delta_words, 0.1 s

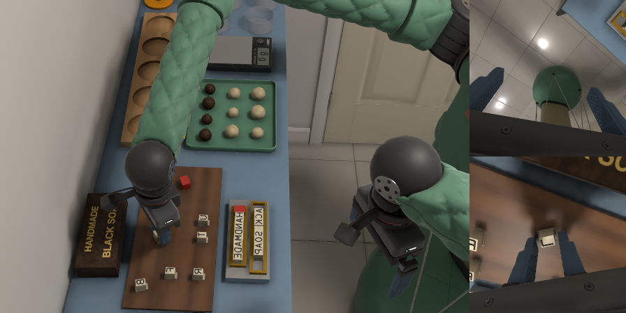R -142 1007 672, 0 100 0, -51 0 86, 28. L 221 787 481, 0 100 0, -36 0 93, 110. Camera 1038, 1 76 66, 100 -1 0

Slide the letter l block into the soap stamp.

R left 1 close 28 L right 0 tipaway 0
